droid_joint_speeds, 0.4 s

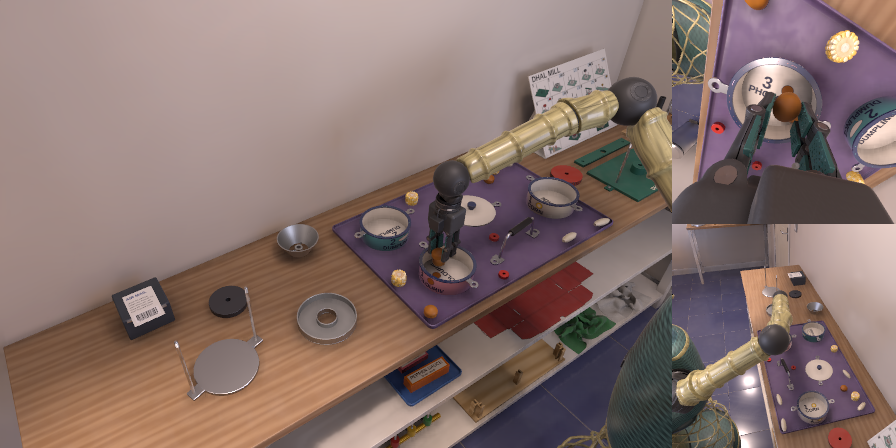R joints 128 19 62 99 -56 -74 -20, 691 54 111, 0 -1 -100, 100 -6 0, 33. Torso joints 499. Base. Camera 134 975 1087, 55 -53 -65, -71 -71 -3

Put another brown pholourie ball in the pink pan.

[-0.02, -0.04, 0.01, 0.04, -0.02, 0.04, 0.04, 0.71, 0.001, 0.000, 0.000, 0.000]
